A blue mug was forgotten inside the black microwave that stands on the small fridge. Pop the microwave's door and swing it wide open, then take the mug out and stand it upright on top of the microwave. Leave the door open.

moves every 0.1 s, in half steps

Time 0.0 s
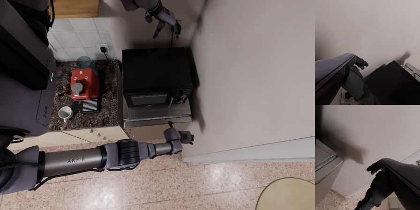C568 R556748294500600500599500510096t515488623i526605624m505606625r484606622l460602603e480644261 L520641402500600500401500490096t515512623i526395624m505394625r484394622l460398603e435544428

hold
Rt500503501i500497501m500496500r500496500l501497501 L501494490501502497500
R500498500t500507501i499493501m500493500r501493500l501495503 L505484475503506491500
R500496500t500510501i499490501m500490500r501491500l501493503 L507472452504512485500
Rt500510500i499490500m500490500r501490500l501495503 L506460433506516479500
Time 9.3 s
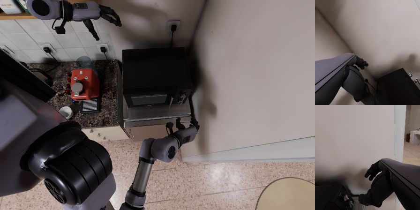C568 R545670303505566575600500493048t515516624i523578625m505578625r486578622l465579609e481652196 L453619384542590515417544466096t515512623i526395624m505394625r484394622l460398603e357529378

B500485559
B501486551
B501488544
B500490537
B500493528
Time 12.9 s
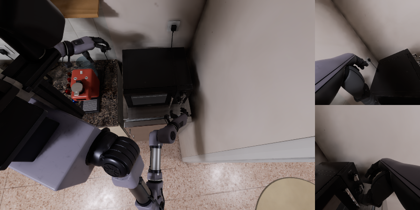C568 R542711327488565575599500516048t515516624i523578625m505578625r486578622l465579609e505693208 L435659385537590524427544448096t515512623i526395624m505394625r484394622l460398603e344570357

R499516513t500501500i500499500m500499500r500499500l500499500
R497530528t500505500i500496500m500495500r500495500l501496500
R492542542i500495500l501495500
R493546548500502500500t500505500i500495500m500495500r500495500l501495500
R492552553t500504500i500495500m500495500r500495500l501495500
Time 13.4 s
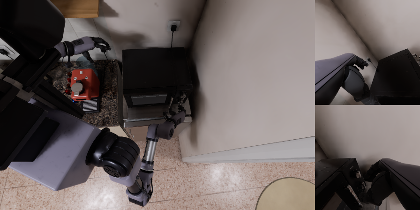C568 R542719335488565575599500515038t515520624i523573625m505573625r487573622l466574609e489706222 L435660385537590524427544448096t515512623i526395624m505394625r484394622l460398603e344569357

R490554554502502499500t500504500i500495500m500495500r500495500l501495500
R491552552t500504500i500495500m500495500r500495500l501495500
R491552552t500504500i500495500m500495500r500495500l501495500
R494546545500502500500t500505500i500495500m500495500r500495500l501495500
R497540538t500505500i500495500m500495500r500494500l501495500
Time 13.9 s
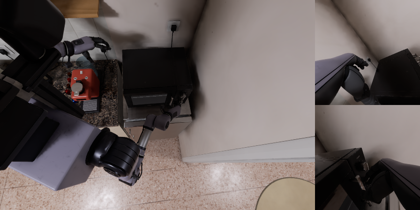C568 R539733349490565575599500514024t515527625i522565625m505565625r488565622l468566609e476712241 L435660385537590524427544448096t515512623i526395624m505394625r484394622l460398603e344569357

R497532531t500505500i500495500m500495500r500494500l501495500
R497522524t500505500i500495500m500495500r501494500l501495500
R498514511t500505500i500495500m500495500r501494500l501495500
R499504503t500505500i500495500m500499500r501494500l501495500
Rt500505500i500495500r501494500l501495500
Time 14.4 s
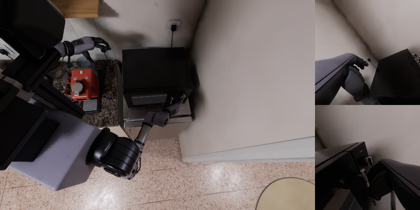C568 R539738354490565575599500514009t515534625i521557625m505560626r488556622l470558609e474713247 L435660385537590524427544448096t515512623i526395624m505394625r484394622l460398603e344570357

Rt500505500i499495500r500495500l501495500
Rt500505500i499495500r500499499l501496500
Rt500501499i500498499m500498499r500497499
Rt501512495i500494497m500496498r500496498
Rt502521491i499489495m500493497
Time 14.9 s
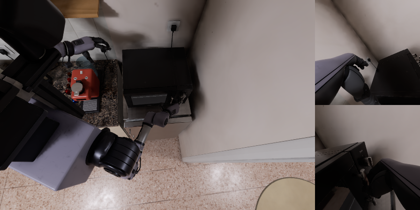C568 R539738354490565575599499514003t515538624i521553625m505559625r489553622l471553610e474713246 L435660385537590524427544448096t515512623i526395624m505394625r484394622l460398603e344570357

Rt503529486i499486493m500491496r500494498
R498500501501500502500t503527487i499487494
Rr501494497
Ri499489495r501492496
R499500491
R497500478498502501500
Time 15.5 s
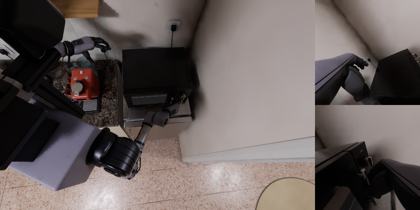C568 R539738354490565575599500514000t515540623i521551624m505558625r489554623l471553609e474713246 L435660385537590524427544448096t515512623i526395624m505394625r484394622l460398603e344570357

R496500462497504499500
R492500445497504499500
R489500428496504501500
R482500416494506502500
R475500411494506502500
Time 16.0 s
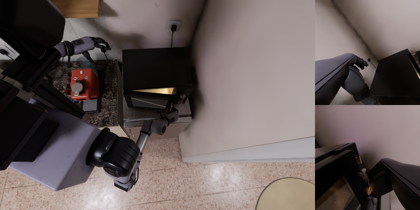C568 R537738338494568573600499509000t515541623i521551624m505559625r489554622l471553609e471710232 L435660385537590524427544448096t515512623i526395624m505394625r484394622l460398603e344570357

R469500410494506502500
R463500412494506502500t503525488
R458498415494506502500
R460498428496506501500
R464500442496506501500i499490496
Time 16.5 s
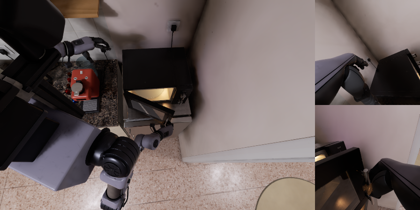C568 R527738315498573568600499503000t515541623i521550624m505558625r489554622l471553609e460699212 L435660385537590523427544448096t515512623i526395624m505394625r484394622l460398603e344570357

R473500456
R482500469498502501500
R491498482
R497498492
hold
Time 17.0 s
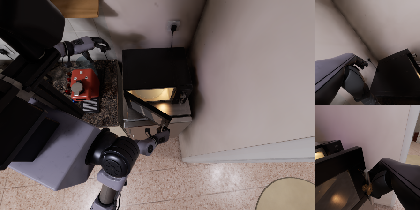C568 R522739308500574567600499501000t516541623i521550624m505558624r489553622l471553609e453693208 L435660385537590524427544448096t515512623i526395624m505394625r484394622l460398603e344570357

Rt502525488
hold
R502500499t501513495i500495498m500496499r500497499
Rt501500500i500500501m500499500r500499500
R499500498t500499500i500501500m500501500r500501500l500501500
R497500499
Rt500500499i500501499m500501499r500502500l500502500
R498500501i500502500m500502500r500502500l500502500
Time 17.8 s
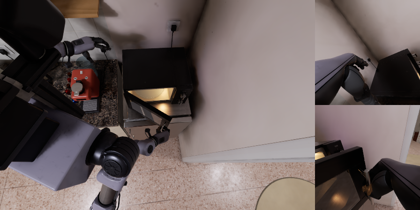C568 R522738307499574567600500501002t516538623i521551624m505559625r489554622l471554609e452693208 L435660385537590524427544448096t515512623i526395624m505394625r484394622l460398603e344570357

R496500491t500496500i500505500m500505500r499506500l499505500
R495500474t500491501i501512501m500508501r499507499l498510500
R496500457t499488501i501515501m500510500r499511500l497513500
R495500448t499487501i502516501m500511501r499513500
R494500451t500488500i501513500m500511500r499513501l498512500
